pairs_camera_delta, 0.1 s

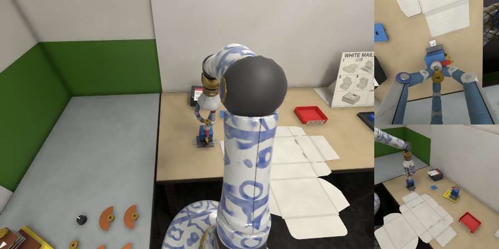R 86 -17 753, 0 68 73, -66 55 -51, 20, tips 0 -16 146, 17 9 147, -16 9 146. Base. Head -15 47. Camera 691, 0 -68 -73

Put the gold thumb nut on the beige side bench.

position x=-4 y=-5 z=-12 rotation rx=-0.5 ry=+1.5 rz=+1.6 grip=-14 thumb thumb_x=+0 thumb_y=+2 thumb_z=-1 index index_x=-7 index_y=-3 index_z=-3 middle middle_x=+5 middle_y=+0 middle_z=-2 | base forward=+0 left=+0 turn_left=+0.0
